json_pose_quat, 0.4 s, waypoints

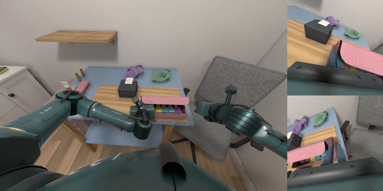R 466 -178 153, 80 16 -59, 12 -99 -10, 13. L 470 99 96, 91 21 -36, 25 -96 9, 1. Base. Camera 109 16 512, 70 15 -70, 20 -98 0
{"right": {"position": [0.466, -0.178, 0.153], "rotation": [0.072, -0.890, -0.032, -0.450], "gripper": 0.013}, "left": {"position": [0.470, 0.099, 0.096], "rotation": [0.035, -0.812, -0.132, -0.567], "gripper": 0.001}, "base": [0.000, 0.000, 0.000]}

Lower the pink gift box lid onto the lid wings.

{"right": {"position": [0.508, -0.139, 0.183], "rotation": [0.107, -0.943, -0.072, -0.306], "gripper": 0.000}, "left": {"rotation": [0.034, -0.811, -0.133, -0.568], "gripper": 0.000}, "base": [-0.001, 0.000, 0.000]}
